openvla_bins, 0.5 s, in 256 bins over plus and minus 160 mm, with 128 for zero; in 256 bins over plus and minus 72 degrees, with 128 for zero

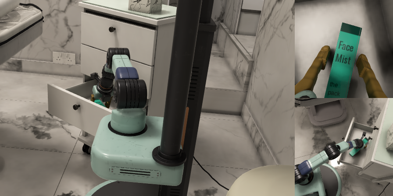R -211 34 1523, -28 62 73, 89 -11 44, 58. Camera 1026, 9 -91 -41

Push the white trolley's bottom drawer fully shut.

108 71 79 135 138 114 45
